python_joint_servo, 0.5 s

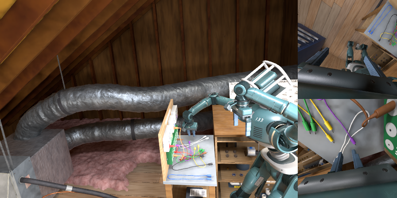R joints 92 71 -100 103 81 -98 -24, 396 -428 89, -18 -26 -95, 83 -56 0, 28. L joints 160 48 -118 98 -43 111 -132, 331 250 448, 0 0 -100, 0 -100 0, 110. Torso joints 377. Base. Camera 886 1316 1038, -10 -94 -32, -98 14 -11
right.servo_j([1.600, 1.233, -1.750, 1.794, 1.418, -1.717, -0.416])
right.gripper.move(0.028)
left.servo_j([2.786, 0.831, -2.060, 1.715, -0.742, 1.930, -2.305])
left.gripper.move(0.110)
torso.move(0.377)
base.move(0.000, 0.000, 0.000)

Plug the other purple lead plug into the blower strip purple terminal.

right.servo_j([1.539, 1.154, -1.839, 1.797, 1.170, -1.710, -0.628])
